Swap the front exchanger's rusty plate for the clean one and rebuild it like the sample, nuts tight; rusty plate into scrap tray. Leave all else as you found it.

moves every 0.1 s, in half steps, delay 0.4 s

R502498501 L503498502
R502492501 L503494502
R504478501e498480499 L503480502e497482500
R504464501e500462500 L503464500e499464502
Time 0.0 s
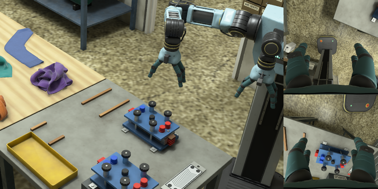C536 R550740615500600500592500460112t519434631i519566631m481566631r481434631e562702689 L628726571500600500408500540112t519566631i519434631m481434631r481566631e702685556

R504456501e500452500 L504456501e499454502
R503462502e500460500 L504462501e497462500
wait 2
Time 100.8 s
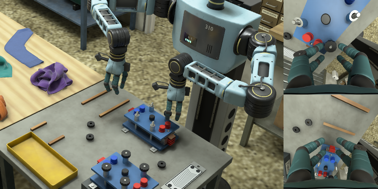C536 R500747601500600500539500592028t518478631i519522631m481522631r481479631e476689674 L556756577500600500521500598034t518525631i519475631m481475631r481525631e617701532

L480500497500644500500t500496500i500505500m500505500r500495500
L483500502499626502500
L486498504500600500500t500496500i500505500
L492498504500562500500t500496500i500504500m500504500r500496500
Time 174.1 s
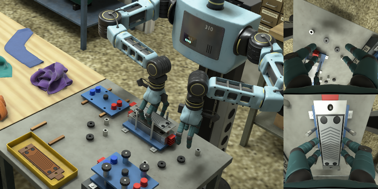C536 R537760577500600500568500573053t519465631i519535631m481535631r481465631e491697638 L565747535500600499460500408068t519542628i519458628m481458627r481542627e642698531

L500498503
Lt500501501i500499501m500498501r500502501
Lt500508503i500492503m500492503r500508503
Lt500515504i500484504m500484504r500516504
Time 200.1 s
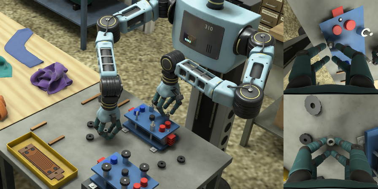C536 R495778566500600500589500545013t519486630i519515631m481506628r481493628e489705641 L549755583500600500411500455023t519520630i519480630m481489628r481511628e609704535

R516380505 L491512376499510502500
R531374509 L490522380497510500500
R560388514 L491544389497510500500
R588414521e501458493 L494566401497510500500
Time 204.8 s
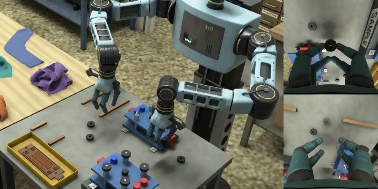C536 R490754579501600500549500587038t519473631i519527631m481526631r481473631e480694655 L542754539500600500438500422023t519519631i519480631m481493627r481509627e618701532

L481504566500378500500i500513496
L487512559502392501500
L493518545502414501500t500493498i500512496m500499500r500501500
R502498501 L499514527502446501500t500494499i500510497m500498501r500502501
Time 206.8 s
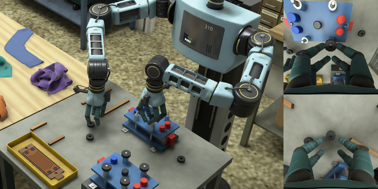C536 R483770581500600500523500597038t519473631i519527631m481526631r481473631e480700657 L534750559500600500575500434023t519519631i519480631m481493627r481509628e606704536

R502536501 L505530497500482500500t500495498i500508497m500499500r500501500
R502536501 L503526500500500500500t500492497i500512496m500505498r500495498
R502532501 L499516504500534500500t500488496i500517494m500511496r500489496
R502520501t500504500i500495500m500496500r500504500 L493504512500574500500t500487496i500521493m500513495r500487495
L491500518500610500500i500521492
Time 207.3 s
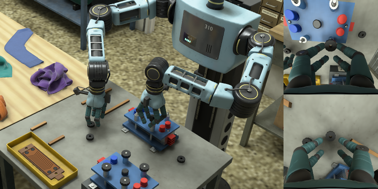C536 R483772581500600500522500597038t519473631i519527631m481526631r481473631e481701657 L534752559500600500578500437024t519520631i519480631m481487629r481514629e607705536

Rt500504500i500495500m500496500r500504500 L491500521500634500500t500489496i500519493m500504498r500496498
Rt500504500i500495500m500496500r500504500 L496500525500644500500t500490497i500515495m500501500r500499500
Rt500504500i500495500m500496500r500504500 L502500527499646502500t500492498i500513496m500498501r500502501
Rt500504500m500496500r500504500 L507500526499648502500t500493498i500512496m500497501r500503501
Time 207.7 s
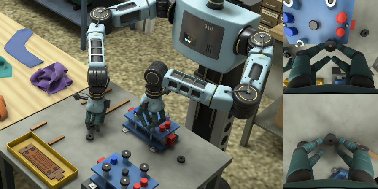C536 R483779581500600500522500598036t519474631i519526631m481526631r481474631e482704656 L533755559500600500568500427022t519519630i519480631m481494626r481508627e606706537

Rt500506498i500490496m500491497r500509497 L511502524500648500500t500494498i500510497m500496501r500504501
Rt500518492i500471486m500473487r500527487 L517500521500648500500t500494499i500509498m500496502
R502492501t500527486i500458474m500462476r500538476 L522500517500646500500i500509497r500503501e508484493
R502478501t500524488i500463478m500472483r500528483 L524500514500646500500t500492498i500512496m500501500r500499500
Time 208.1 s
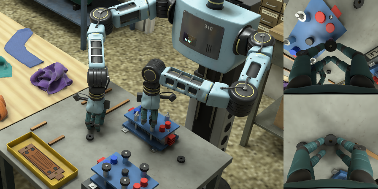C536 R483779581500600500522500598026t519479631i519521631m481521631r481479631e482704656 L532755563500600500492500400023t519519631i519480631m481494627r481508627e604704537

R503460502500492500500t500522491i500464481m500482490r500518490 L527502508500648500500
R503444505500476500500t500519492i500467483m500485492r500515492 L527502501500648500500t500492498i500511497m500501499r500499500
R504438511500448500500t500518494i500469486m500487494r500513494 L528502497500648500500t500494498i500510497m500499500r500501500
R504438518500418500500t500517494i500471487m500489495r500511495 L525500491501646498500i500508498m500497501r500503501
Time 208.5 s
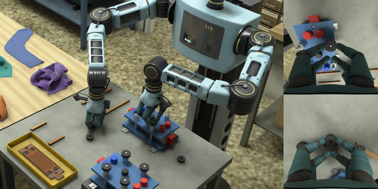C536 R483779581500600500522500598022t519482630i519519631m481505625r481495625e482704656 L534755567500600499417500444023t519520631i519480631m481490628r481511628e604702537

R504440524502394501500t500515495i500473489m500491496r500510496 L523500487501646498500t500495498
R503444528502382501500t500514495i500476490m500493497r500507497e489466527 L519500482501648498500t500494499r500501501
R504446531500380500500t500512496i500479492m500495498r500505498 L515502478500648500500t500493498i500512496m500502499r500498499
R504448534501380498500t500510497i500482493m500498499r500502499 L509502476500648500500t499491497i500514495m500505498r500495498
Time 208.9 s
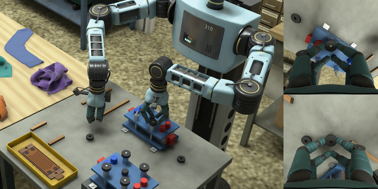C536 R483772582500600500514500599022t519482630i519519631m481505626r481494626e480701658 L538756568500600499402500519023t519519631i519480631m481491628r481511628e608700535

R506450535501380498500t500509498i500483494m500499500r500501500 L504500475500646500500i500513496m500504499r500496499
R509456537501378498500t500508498i500485495m500501500r500499500 L499500476500646500500t500492498m500502500r500498500
R510460539500378500500t500508498i500486495m500501500r500499500 L493500477500648500500t500493498i500512496
R512466540500378500500t500507498i500488496m500502501r500497501 L488500480500648500500m500498500r500502500
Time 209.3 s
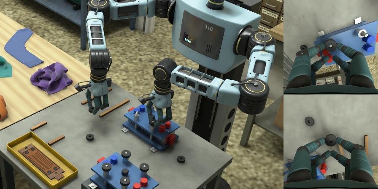C536 R483761587500600500445500583022t519481630i519519631m481506627r481494627e478695663 L542756565500600500463500593023t519520631i519480631m481489629r481512629e612698533

R513472538502380501500i500489496m500503501r500497501 L484500485500648500500t500494499i500510497m500497501r500503501
R516476535502380501500 L480500490500648500500t500495499i500508498m500496501r500504501
R518482535500378500500e497490523 L481500492500636500500
R521486532501378498500i500488496m500499500r500501500e500490523 L481500498500616500500
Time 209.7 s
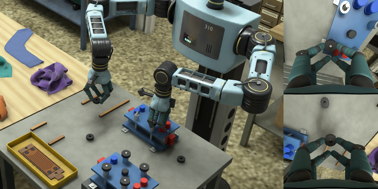C536 R484753593500600500403500525023t519480631i519519631m481507627r481492627e476692669 L541756560500600500549500587023t519519631i519480631m481492628r481509628e613697533

R522490530501384498500t500508497i500486495m500498499r500502499e500492520 Lt500498499i500504499m500499500r500501500
R523492526503392500500t500509497m500497499 L500498503499504502500t500499500i500501500m500501500r500499500
R519494518500418500500m500498499 L512498504499440502500t500502500i500498500m500499500r500501500e507498498
R514496511500452500500i500485495r500502500 L521498506499392502500t500504500i500495500m500497500r500503500e514496496
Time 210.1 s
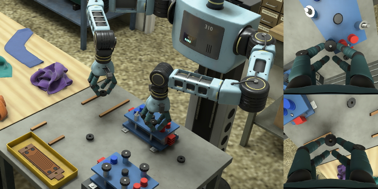C536 R487748599499600499412499453023t519480631i519520631m481510628r481490628e476690675 L538756558500600501598499518024t519519631i519480631m481489629r481512629e611696533

Rr500502500 L523498510500366500500t500506500i500494500m500491501r500508501
R503500502 L523500513500356500500m500489502r500509502
L519500515500354500500t500502500i500499500m500490502r500508502
L515500520500352500500r500506501
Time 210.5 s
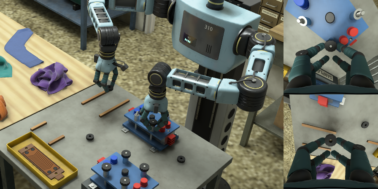C536 R490747604500600500458500409023t519480630i519520631m481508627r481491627e476689679 L537756558500600500600500502026t519521631i519479631m481489629r481513629e610696534

Rt500508498i500486495m500501500r500499500 L511498521500352500500t500499500m500496501
L507498523500352500500
Rt500507498i500487496r500498500 L501500524500354500500
L496500525500354500500r500501500
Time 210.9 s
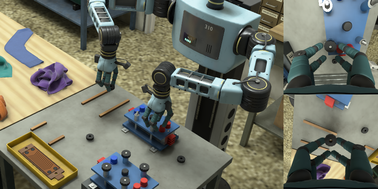C536 R491747604500600500466500406023t519480630i519520631m481507627r481493627e476689680 L540756560500600500566500576036t519526631i519474631m481479630r481521630e612696533

L491498521500352500500
L486498517500352500500e479504507
Rt500509498i500485495m500499500r500502500 L484500513500352500500
Rt500509497m500498499r500503499 L481500511500354500500
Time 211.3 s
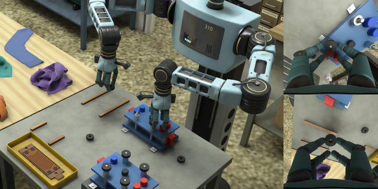C536 R491747604500600500466500406023t519480631i519519631m481508627r481492627e476689679 L542756563500600500482500598035t519525631i519474631m481476631r481524631e612698533

L479500507500352500500
Rm500499500r500501500 L479498501500352500500
Rt500508498i500486496m500501501r500499501 L479498494499352502500
Ri500487496 L482500491499354502500
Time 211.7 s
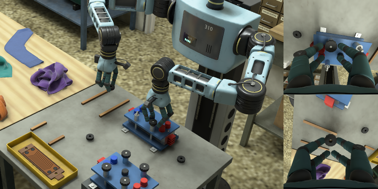C536 R491747604500600500466500406023t519480631i519519631m481508627r481491628e476689679 L539755567500600500412500548035t519525631i519474631m481476631r481525631e609699534

Rt500507498r500499500 L486500486500354500500
Ri500488496m500501500r500498500 L489500481500354500500
Rt500506499i500489497m500503501r500497501 L493498479500352500500
Rt500505499i500490497r500497501 L497498478500352500500
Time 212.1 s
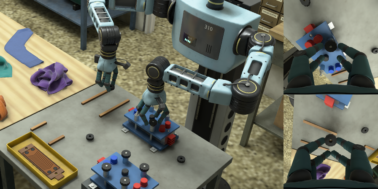C536 R491747604500600500466500406023t519480631i519520631m481508627r481492627e476689679 L535755567500600500408500461035t519525631i519474631m481476631r481525631e605701536

L505500478500352500500
L509500479500354500500
Ri500491497m500502500r500498500 L512498481500364500500t500494500i500506500m500505500r500496501
L514500486500384500500
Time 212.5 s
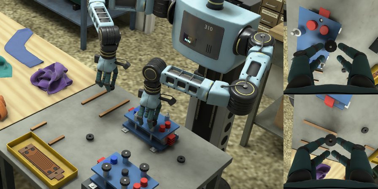C536 R491747604500600500466500406023t519480631i519520631m481509628r481490628e476689679 L532756564500600500472500404035t519525631i519474631m481476631r481525631e604703537

Rm500501500r500499500 L510498490500418500500t500494500m500505500r500496500
Rt500507497i500488496m500498499r500502499 L508500496498456499500t500499499i500502499m500502499r500498499
Rt500509497i500486495m500495498r500505498 Lt500491496i500513495m500512495r500487495
Rt500510497i500485495m500494498r500506498 Lt500484493i500524489m500523490r500477490
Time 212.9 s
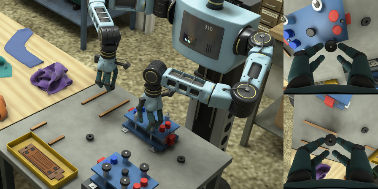C536 R491747604500600500466500406024t519480631i519520631m481511629r481488629e476689679 L533756560500600500557500418033t519524631i519475631m481476631r481524631e606705537

Rt500511497i500482493m500493498r500507498 L502498501t500481492i500530486m500527487r500473487
Rm500495498r500505498 Lt500481492i500530486
Rt500510497i500483494m500498499r500502499 Lt500483493i500528487m500511494r500488494
Rt500508498i500486495m500501501r500499501 Lt500484494i500525489m500509496r500491496
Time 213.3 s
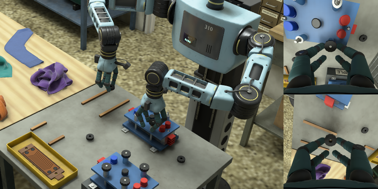C536 R491747604500600500466500406023t519480631i519519631m481511628r481489628e476689679 L534756559501600500582499443025t519520631i519479631m481482630r481519630e607706536

Rt500507498i500488496m500503501r500497501 L502496501t500486495i500523490m500507497r500493497
Rt500506498i500489496m500504501r500496501 Li500522491m500506497r500494497
Rt500506498i500490497m500504501r500496501 Lt500487496i500521492m500505498r500495498
Rt500505498i500491497 Lt500488496i500520492m500504498
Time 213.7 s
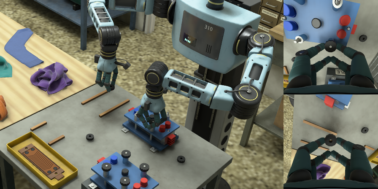C536 R491747604500600500466500406023t519480631i519519631m481506627r481493627e476689679 L534756559501600500582499443022t519519630i519481630m481495625r481506625e607706536

Rt500507498i500488496m500499500r500501500 Li500519493r500496498
Rt500510497i500484494m500495498r500505498 Lt500489497i500518494m500503499r500497499
Rt500513496i500480492m500491496r500509496 L502496501502504501500i500516494m500501499r500498499
L499496504502528501500t500490497r500499500
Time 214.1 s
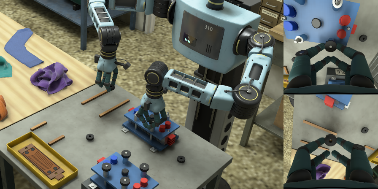C536 R491747604500600500466500406024t519480631i519519631m481510628r481489628e476689679 L534756559501600500582499443022t519519630i519480630m481494626r481507626e607706536

Rt500511497i500482494m500497499r500503499 L497498508500558500500t500491497i500514495m500500499r500499500
Rt500510497i500484494m500499500r500501500 L492498514500596500500t500492497i500513495m500499500r500501500
Rt500509498i500485495m500501501r500499501 L492498519500622500500t500493498i500512496m500498501r500502501
Rt500508498i500487496m500502501r500498501 L494496523500640500500
Rt500507498i500488496m500502501r500498501 L499498524500646500500t500491497i500513495m500501500r500499500
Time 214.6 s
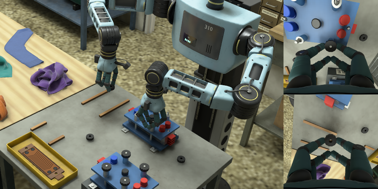C536 R491747604500600500466500406023t519480631i519519631m481506626r481493626e476689679 L534756559500600500580500439023t519519631i519480631m481494626r481507626e607706536

Rt500506498i500490496m500503501r500497501 L504498524500648500500i500514495
Rt500505498i500491497m500504501r500496501 L510498523500646500500
Rt500505499m500504502r500496502 L514498521500646500500
Rm500502501r500498501 L518498519500646500500e507486495
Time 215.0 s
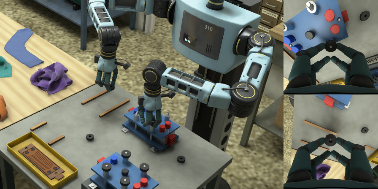C536 R491747604500600500466500406023t519480631i519519631m481507627r481492627e476689679 L533756561501600500536500407023t519520631i519480631m481492627r481508627e605705537

Rt500509498i500486496m500497499r500503499 L522496515500648500500t500492497i500513496m500499500r500501500e511484493
Rt500510497i500485495m500495498r500505498 L525498510500648500500e515484491
Rt500509497i500487495m500496498r500504498 L528498504500648500500
Rt500507498i500489496m500501500r500499500 L526498500500646500500t500491497i500514495m500501500r500499499
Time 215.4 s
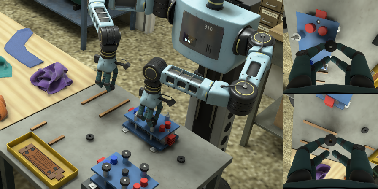C536 R491747604500600500466500406024t519480631i519520631m481511628r481489628e476689679 L533756565500600499440500420023t519519631i519480631m481493627r481508627e604703537

Rt500505498i500491497m500504501r500496501 L525496494500646500500t500489497i500516494m500504499r500496499
Rm500505502r500495502 L523498490500648500500t500488496i500518493m500506498r500495498
Ri500491498 L520498485500648500500t499486496i500520493m500507498r500494498
Rt500507498i500488496m500499500r500501500 L516498482500648500500t499487496i500518493m500504498r500496498
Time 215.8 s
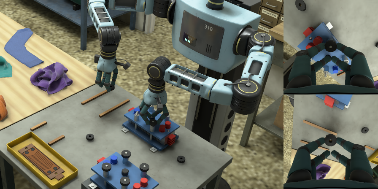C536 R491747604500600500466500406023t519480631i519519631m481508627r481492627e476689679 L537756567500600499400500497023t519520630i519480631m481492627r481508627e607700535

Rt500511497i500482494m500492497r500508497 L512498479500646500500t500489497i500517494m500502499r500497499
Ri500481493m500491496r500509496 L507498478500646500500t500491497i500515495m500499500r500500501
Rt500512496 L500498477500648500500t500492498i500512496m500498501r500502501
Rt500510497i500484494m500498499r500502499 L496498479500648500500t500493498i500511496m500497501r500503501
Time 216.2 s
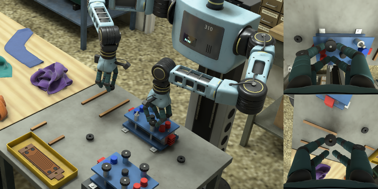C536 R491747604500600500466500406024t519480631i519520631m481512629r481488629e476689679 L540756566499600500435500576022t519519630i519480631m481494626r481507627e610699534

Rt500509498i500486496m500501501r500499501 L490498480499648502500t500494498i500510497m500496501r500504501
Rt500508498i500487496m500502501r500498501 L488498483499648502500t500495499i500509498m500496502r500504502
Rt500507498i500488496m500503501r500497501 L483498486499648502500r500503501
Rt500506499i500490497m500504502r500496502 L481498492500644500500t500493498i500511497m500500501r500501500
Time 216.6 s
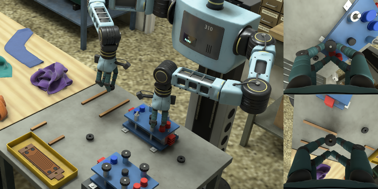C536 R491747604500600500466500406023t519480631i519519631m481506627r481493627e476689679 L542756562500600501518499598023t519519631i519480631m481493627r481508627e613698533

Rt500505499i500492498m500505502r500495502 L482498496500626500500i500510497m500501500e481488505
Rt500504499m500505502r500495502 L487498500500596500500t500495499i500507498m500500499
Ri500493498m500504501r500496501 L497498500500534500500t500499500i500502499m500499500
Rt500503499i500494498m500504501r500496501 L507498501500472500500t500501500i500499500m500498500r500501500
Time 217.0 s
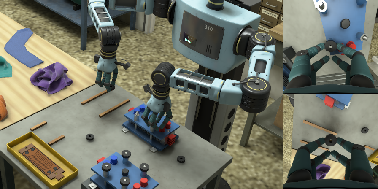C536 R491747604500600500466500406023t519480631i519520631m481508627r481492627e476689679 L540756559500600500582500557024t519519631i519480631m481489628r481511629e612697533

L516498502500414500500t500503500i500497500m500496501r500504501
Rt500505499i500492498m500499500r500501500 L521498506499378502500t500505500i500495500m500494501r500506501
Rt500507498i500489497m500495499r500505499 L523500510500360500500t500506500i500494500m500490502r500510502
Rt500509497i500487495m500493497r500507497 L522500515500354500500t500503500i500497500m500490502r500509502
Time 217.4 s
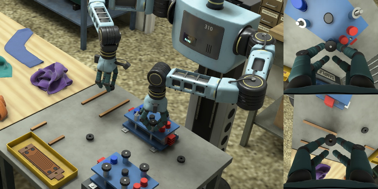C536 R491747604500600500466500406024t519480631i519520632m481513629r481487630e476689679 L536756558501600500599499490024t519520631i519480631m481489628r481512628e609695534

Ri500487496m500495498r500505498 L518500519500352500500i500500499m500492501r500508501
Rt500506498i500490497m500499500r500501500 L514498521500352500500t500499500i500501500r500505501
Ri500491497m500503501r500497501 L510498523500352500500
Rt500505498i500492497 L504500524500352500500m500498500
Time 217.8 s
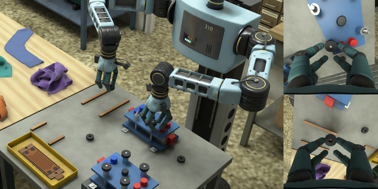C536 R491747604500600500466500406024t519480631i519520632m481514630r481485630e476689679 L539755558500600500592500540032t519524631i519476631m481485629r481515629e611696533

Rt500505499i500492498m500503501r500497501 L499500524500354500500
L493498522500354500500e483502505
Rt500507498i500487496m500497499r500503499 L487498520500354500500
Rt500508497i500486495m500496498r500504498 L485500516500352500500
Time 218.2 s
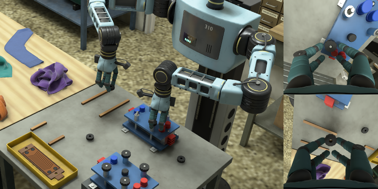C536 R491747604500600500466500406024t519480631i519520632m481510628r481490628e476689679 L541756562500600500526500597035t519526631i519475631m481476631r481524631e613697533

Rt500507498i500488496m500497499r500503499 L483500512500352500500
Ri500489496m500499500r500501500 L481500508500352500500
Rm500501501r500499501 L480498502500352500500
Rt500506499i500490497 L478498498500354500500
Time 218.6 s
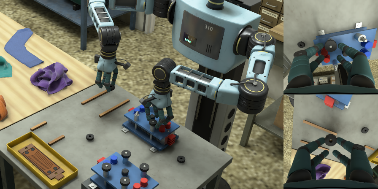C536 R491747604500600500466500406024t519480631i519520632m481512629r481487629e476689679 L541756565500600500441500581035t519525631i519475631m481475631r481524631e610698534

Rm500502500r500498500 L481498492500354500500
Ri500491497m500502500r500498500 L483500489500354500500
Rt500505499i500492498m500503501r500497501 L487500484500352500500
Rt500504498i500494498m500504501r500496501 L490500480500352500500
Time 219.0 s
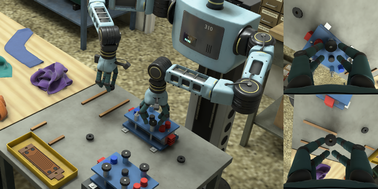C536 R491747604500600500466500406023t519480631i519520631m481510628r481490628e476689679 L537756567500600500400500493035t519525631i519475631m481475631r481524631e606700535

L496498479499352502500
Rt500504499 L502498478498352499500
Rt500506498i500489497m500497499r500503499 L507500478498354499500
Rt500510497i500484494m500491497r500509497 L510500477500358500500t500494500i500506500m500504501r500495500
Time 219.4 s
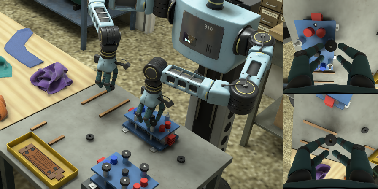C536 R491747604500600500466500406024t519480632i519520631m481512629r481488629e476689679 L533756565500600500443500418035t519525631i519475631m481475631r481524631e604702537

Rt500514496i500479492m500486495r500514495 L512500481499374502500
Rt500513496m500489496r500511496 L513500487500398500500t500494499i500506499m500504500r500495500
Rt500511496i500482493m500496498r500504498 L509498495500436500500t500498500i500502500m500501500r500499500
Rt500508497i500486495m500501500r500499500 Lt500489496i500517494m500515495r500485495
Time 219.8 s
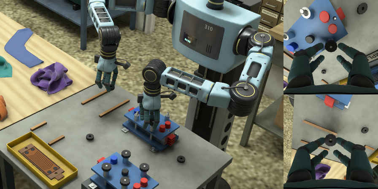C536 R491747604500600500466500406024t519480631i519520631m481515630r481485630e476689679 L532756562501600500517500402035t519525631i519475631m481475631r481524631e605704537

Rt500506498i500489496m500504501r500496501 Lt500481492i500530486m500528487r500473487
Rt500505499i500491497m500505502r500495502 Lt500478490i500532483m500530485r500471485
Rr500495502 Lt500482492i500527487m500515492r500485492
Rt500507498i500488496m500501500r500499500 L502498501500504500500t500488495i500519492m500503499r500497499
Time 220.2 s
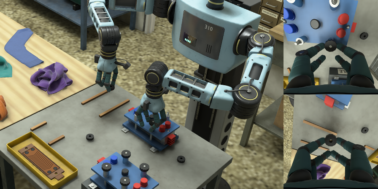C536 R491747604500600500466500406023t519481631i519519631m481506627r481494627e476689679 L534756559500600500578500438026t519520631i519479631m481479631r481520631e607706536

Rm500499500 L499498504500528500500t500490497i500516494m500500501r500500501
L495498509500560500500t500491497i500514495m500499501r500502501
Rr500501500 L492498514500598500500t500492497i500514495m500499500
Rt500508498i500487496m500499500r500502500 L492498519500624500500t500492498i500513496m500498501r500502501
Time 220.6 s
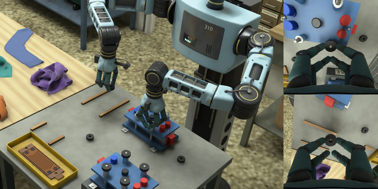C536 R491747604500600500466500406024t519480631i519520631m481510628r481490628e476689679 L534756559500600500583500444022t519519631i519481631m481494626r481505625e607706536

L495498522500640500500t500493498i500512496r500502501
Ri500488496r500501500 L499498524500646500500t500491497i500513495m500499500r500501500
Rt500507498i500489497m500501500r500499501 L504498524500646500500
Rt500506499i500490498m500503501r500497501 L510498523500646500500t500492498i500512496
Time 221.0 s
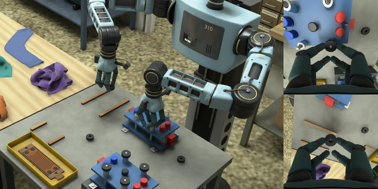C536 R491747604500600500466500406023t519480631i519520631m481510628r481490628e476689679 L533756560501600500562500421023t519519631i519480631m481492627r481507627e606705537

Rt500505499i500492498m500504501r500496501 L515498522500648500500t500491498i500513496
Rt500504499i500492498m500504501r500496501 L519498518500648500500t500490497i500515495m500502499r500498499
Ri500493498m500504501r500496501 L522498515502648501500
Rt500503499i500494498r500496501 L524498509502646501500e515484491
